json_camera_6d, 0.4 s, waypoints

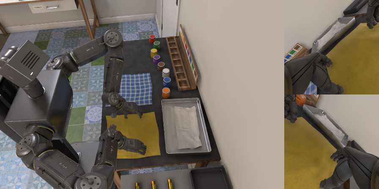R -34 275 1021, 6 62 79, 100 -10 0, 66, tips 13 0 104, 18 79 106, 3 79 105, -11 79 102, -23 80 90. L -49 125 1138, 6 61 79, -99 10 -1, 67, tips 12 0 104, 17 -79 106, 3 -79 106, -11 -79 103, -23 -80 90. Base. Camera 998, -5 -61 -79
{"right": {"position": [-0.034, 0.275, 1.021], "rotation": [-0.079, -0.782, 0.618, 0.995, -0.098, 0.003], "gripper": 0.066, "thumb": [0.013, 0.000, 0.104], "index": [0.018, 0.079, 0.106], "middle": [0.003, 0.079, 0.105], "ring": [-0.011, 0.079, 0.102], "little": [-0.023, 0.080, 0.090]}, "left": {"position": [-0.049, 0.125, 1.138], "rotation": [0.082, 0.783, -0.616, -0.995, 0.100, -0.006], "gripper": 0.067, "thumb": [0.012, 0.000, 0.104], "index": [0.017, -0.079, 0.106], "middle": [0.003, -0.079, 0.106], "ring": [-0.011, -0.079, 0.103], "little": [-0.023, -0.080, 0.090]}, "base": [0.000, 0.000, 0.000]}

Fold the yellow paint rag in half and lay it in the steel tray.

{"right": {"position": [-0.038, 0.282, 1.030], "rotation": [-0.079, -0.782, 0.618, 0.995, -0.097, 0.004], "gripper": 0.066, "thumb": [0.012, 0.000, 0.105], "index": [0.018, 0.079, 0.106], "middle": [0.003, 0.079, 0.105], "ring": [-0.011, 0.079, 0.102], "little": [-0.023, 0.080, 0.090]}, "left": {"position": [-0.052, 0.133, 1.147], "rotation": [0.081, 0.783, -0.617, -0.995, 0.098, -0.007], "gripper": 0.067, "thumb": [0.012, 0.000, 0.104], "index": [0.017, -0.079, 0.106], "middle": [0.003, -0.079, 0.106], "ring": [-0.011, -0.079, 0.103], "little": [-0.023, -0.080, 0.090]}, "base": [0.000, 0.000, 0.000]}
